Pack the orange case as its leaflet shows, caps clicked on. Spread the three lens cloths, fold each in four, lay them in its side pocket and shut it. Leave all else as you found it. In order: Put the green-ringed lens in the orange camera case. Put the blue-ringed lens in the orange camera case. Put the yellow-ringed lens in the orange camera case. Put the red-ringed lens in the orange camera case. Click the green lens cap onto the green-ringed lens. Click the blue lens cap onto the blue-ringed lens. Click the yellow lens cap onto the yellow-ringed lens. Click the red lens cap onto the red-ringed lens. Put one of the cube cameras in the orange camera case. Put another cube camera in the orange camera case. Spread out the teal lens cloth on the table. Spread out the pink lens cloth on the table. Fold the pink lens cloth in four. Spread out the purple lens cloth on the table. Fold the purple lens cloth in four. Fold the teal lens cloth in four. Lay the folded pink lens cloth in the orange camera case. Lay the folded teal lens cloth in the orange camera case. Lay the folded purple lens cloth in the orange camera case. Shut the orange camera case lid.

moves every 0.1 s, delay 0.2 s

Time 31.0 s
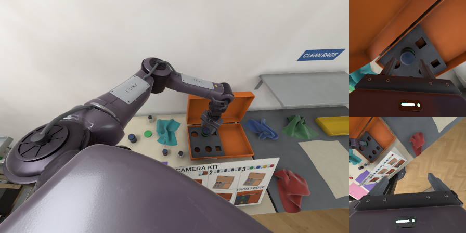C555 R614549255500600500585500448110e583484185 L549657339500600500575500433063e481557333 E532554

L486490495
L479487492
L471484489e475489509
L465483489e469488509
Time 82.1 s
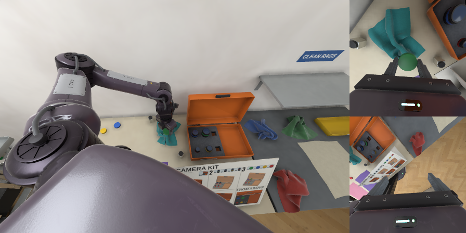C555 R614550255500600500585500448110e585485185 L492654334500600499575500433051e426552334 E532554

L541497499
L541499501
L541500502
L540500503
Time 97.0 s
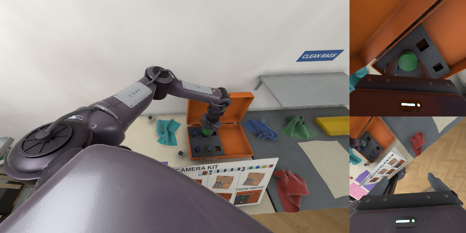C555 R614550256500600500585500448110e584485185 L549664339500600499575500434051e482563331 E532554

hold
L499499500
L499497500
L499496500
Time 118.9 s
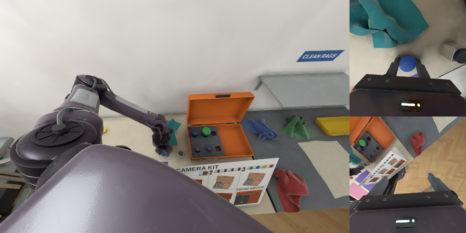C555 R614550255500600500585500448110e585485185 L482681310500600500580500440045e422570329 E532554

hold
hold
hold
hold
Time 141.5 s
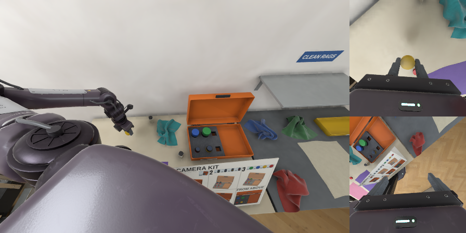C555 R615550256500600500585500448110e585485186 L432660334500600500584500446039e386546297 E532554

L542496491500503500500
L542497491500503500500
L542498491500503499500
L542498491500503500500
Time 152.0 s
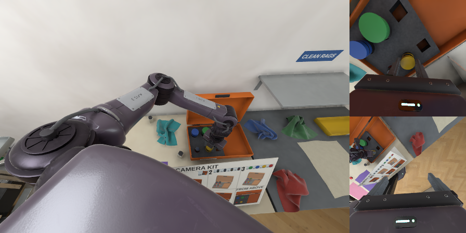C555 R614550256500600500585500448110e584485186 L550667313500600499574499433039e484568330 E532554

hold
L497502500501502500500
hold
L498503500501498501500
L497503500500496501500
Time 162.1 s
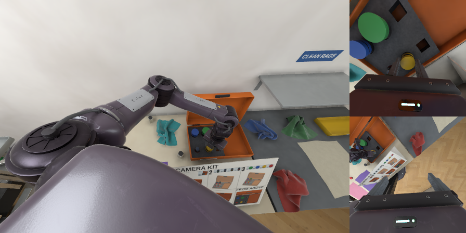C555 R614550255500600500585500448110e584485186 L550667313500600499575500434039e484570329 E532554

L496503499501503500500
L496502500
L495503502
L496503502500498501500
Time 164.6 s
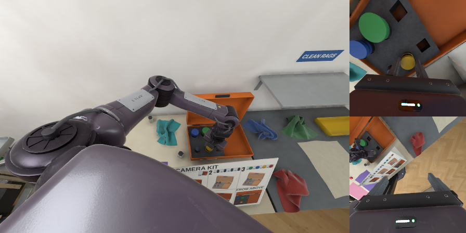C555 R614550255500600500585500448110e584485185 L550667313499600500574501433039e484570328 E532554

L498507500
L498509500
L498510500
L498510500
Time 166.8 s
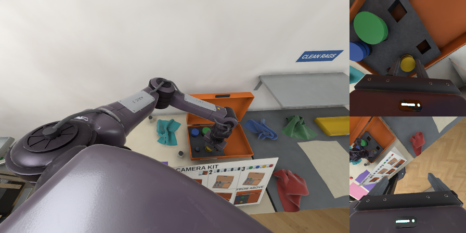C555 R614550256500600500585500448110e584485186 L551669313500600500575500434040e484572328 E532554

L497489499
L498489499
L499493499
hold
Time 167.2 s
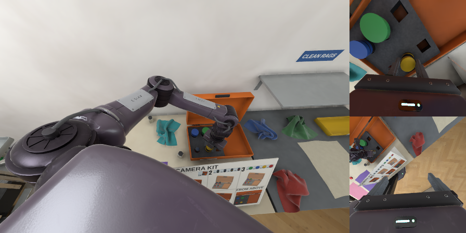C555 R614550255500600500585500448110e584485185 L550665313500600500575500434040e483570329 E532554

hold
hold
L500497501
L502494503
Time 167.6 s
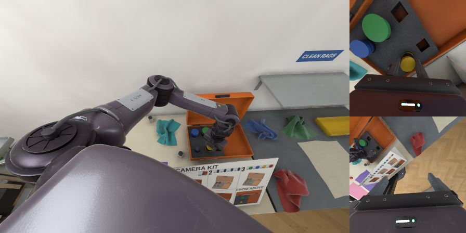C555 R614550255500600500585500448110e584485185 L550665313499600500575500434040e483570329 E532554

L506490507
L509489510
L512494514
L514500516
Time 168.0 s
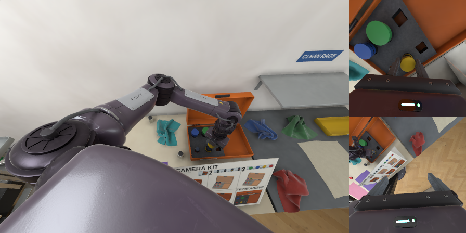C555 R614550255500600500585500448110e584485185 L553661316499600500575500434040e485568329 E532554

L514503516
L513505515
L509509512
L506513508
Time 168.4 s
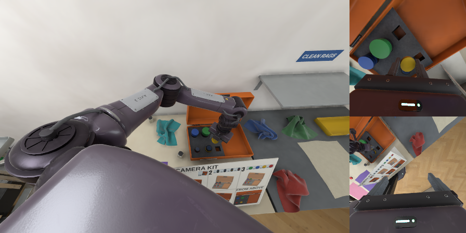C555 R614550255500600500585500448110e584485185 L560663323499600500575500434040e491568325 E532554

L502517503
L499520500
L499516500
L499509500
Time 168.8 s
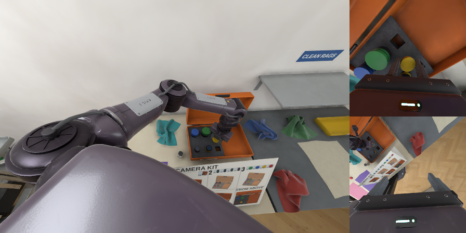C555 R614550255500600500585500448110e584485185 L562670326499600500575500434040e495571322 E532554

L498503499500500499500
hold
hold
hold
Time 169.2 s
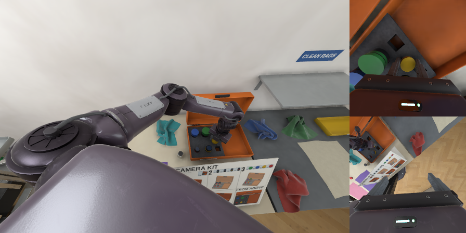C555 R614550255500600500585500448110e584485185 L562673326500600500575500434040e494573321 E532554

L499499500500500500516
hold
hold
hold
hold
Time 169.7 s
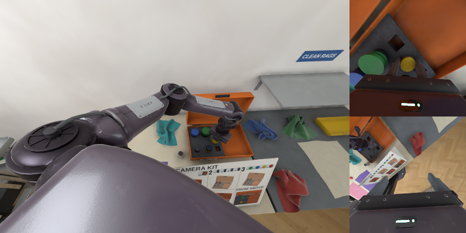C555 R614550255500600500585500448110e584485185 L562673326500600500575500434053e495573321 E532554

hold
L498500498
L498501496
hold
hold
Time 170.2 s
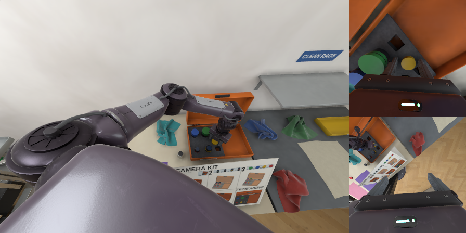C555 R614550255500600500585500448110e584485185 L562673325500600500575500434056e495573321 E532554

hold
L498500499500500500470
hold
hold
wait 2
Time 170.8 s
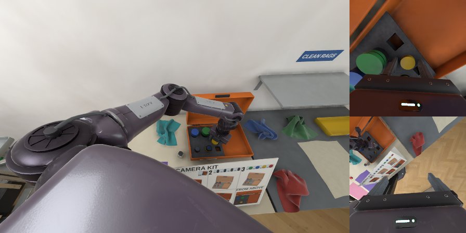C555 R614550255500600500585500448110e584485185 L562673325500600500575500434051e495573321 E532554

hold
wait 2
L498496499
L497491499
L496483498e497489507
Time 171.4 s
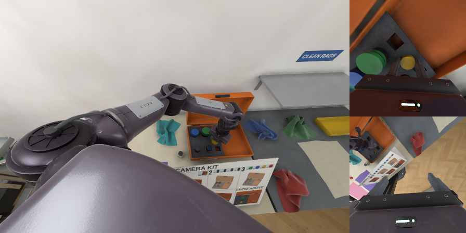C555 R614550255500600500585500448110e584485185 L562673325500600500575500434039e494573321 E532554

L494478496
L491479492
L487485489
L484492485
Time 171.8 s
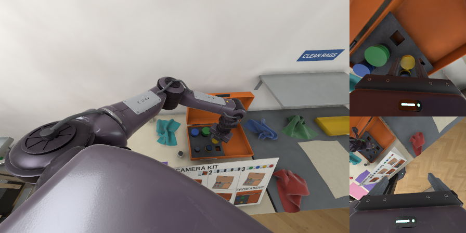C555 R614550255500600500585500448110e583485185 L559664323500600500575500434039e491568325 E532554

L481497482
L481501481
L483504483
L488506489
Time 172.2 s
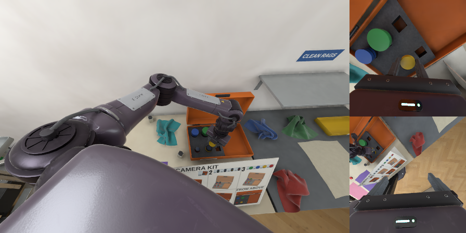C555 R614550255500600500585500448110e584485185 L552663316500600500575500434039e484569329 E532554

L494507494
L498504498
hold
hold
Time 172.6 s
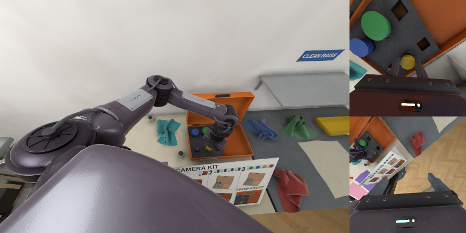C555 R614550255500600500585500448110e584485185 L550665312500600500575500434039e483571329 E532554

hold
L498500500
hold
L499501501
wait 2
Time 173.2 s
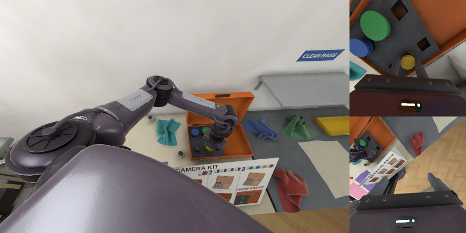C555 R614550255500600500585500448110e584485185 L550666313500600500575500434039e483571329 E532554

hold
L498500500
L498502500
L498503500
L499503499
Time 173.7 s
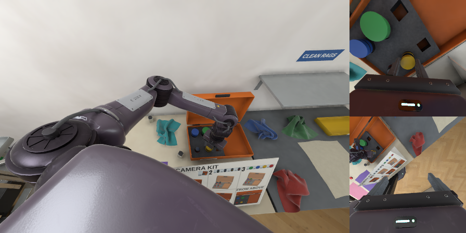C555 R614550255500600500585500448110e584485185 L550666313500600500575500434039e483571329 E532554

hold
hold
L499503500500500500500
L498503499
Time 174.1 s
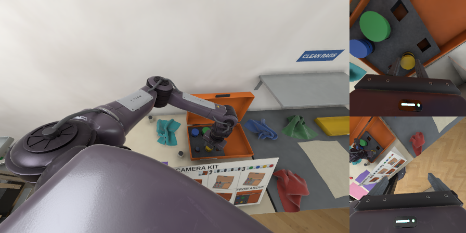C555 R614550255500600500585500448110e584485186 L550666313500600500575500434039e483571329 E532554

hold
L498502499
L497502500
L498502501
L499503501
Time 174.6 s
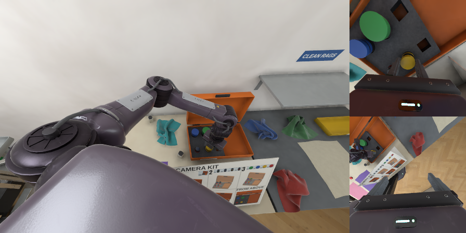C555 R614550255500600500585500448110e584485186 L550666313500600500575500434039e483571329 E532554

L499503500
hold
L499502499
hold
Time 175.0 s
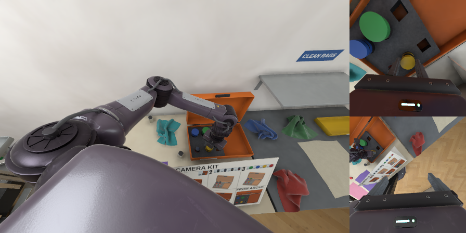C555 R614550256500600500585500448110e584485186 L550666313500600500575500434039e483571329 E532554

L499503498
L497503498
L496502497
hold
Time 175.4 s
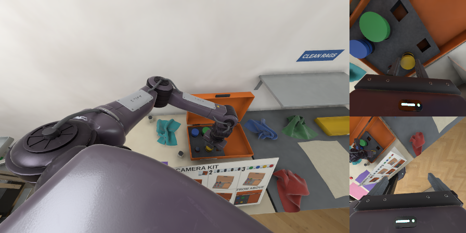C555 R614550255500600500585500448110e584485186 L550666313500600500575500434039e483571329 E532554

L496503498
L496503499
L496503500
L495503501
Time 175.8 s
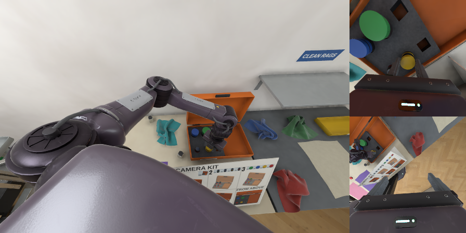C555 R614550255500600500585500448110e584485185 L549666313501600500575500434039e482571329 E532554

hold
L496503502
L497503503
L497503504
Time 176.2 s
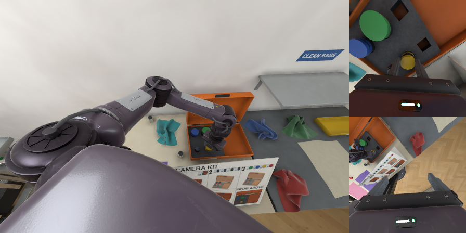C555 R614550256500600500585500448110e584485186 L549666313501600500575499434039e481571330 E532554

hold
L499503504
hold
L499503503
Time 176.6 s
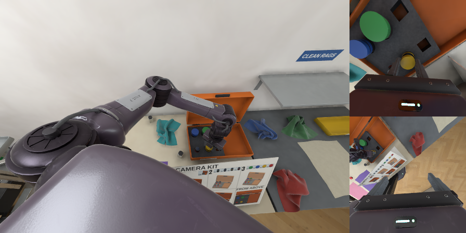C555 R614550256500600500585500448110e584485186 L550666314501600499575499433039e482571330 E532554

L498503501
L498503501
L498503500
L498503499
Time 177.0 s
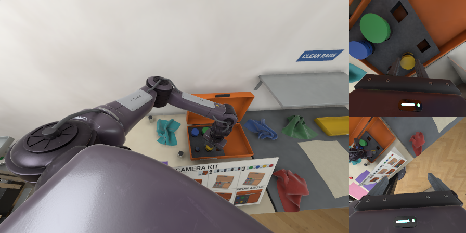C555 R614550256500600500585500448110e584485186 L550666314501600499575499434039e483571329 E532554

L498503498
L498502497
L498502497
L499502496
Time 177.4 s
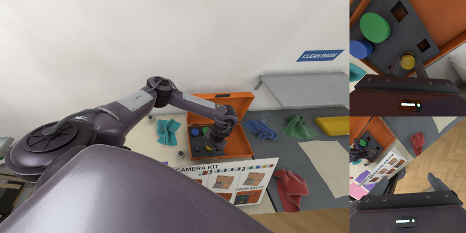C555 R614550256500600500585500448110e584485186 L550666313500600500575500434039e483571329 E532554

L499503496
L499502498
L498503499
hold
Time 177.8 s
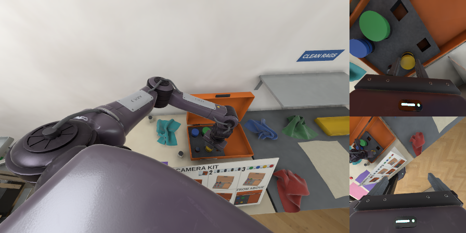C555 R614550255500600500585500448110e584485185 L550666313500600501575501434039e483571329 E532554

hold
L499502499
L498502498
L497503497
hold
L496502497
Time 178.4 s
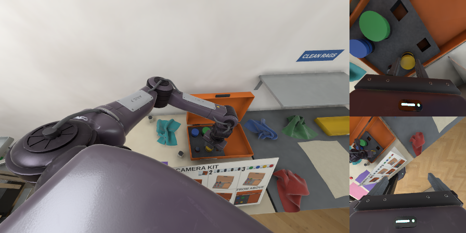C555 R614550255500600500585500448110e584485186 L550666313500600501575500434039e483571329 E532554

L495502497
L495503497
L495503499
L494503500
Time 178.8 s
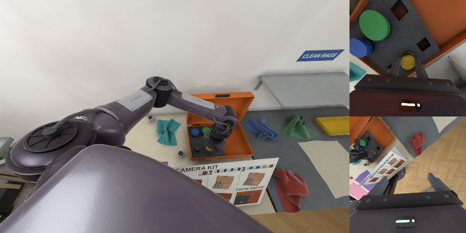C555 R614550255500600500585500448110e584485185 L549666312501600501575500434039e482572329 E532554

hold
L493503501
L494504502
L494504503
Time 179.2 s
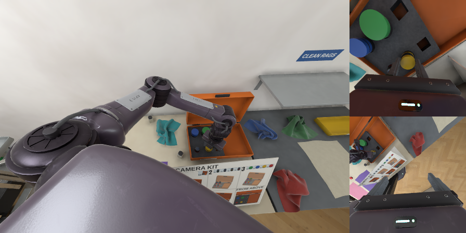C555 R614550255500600500585500448110e583485186 L549666313501600500575499434039e481572330 E532554

L494504504
L495503504
L495504504
L495504505501499501500
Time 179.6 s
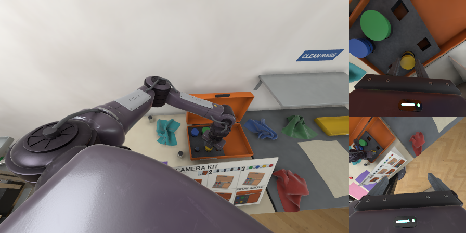C555 R614550256500600500585500448110e584485186 L549666314502600500575498434039e480571330 E532554

L496503505
L496503504
L496503504
L497503504
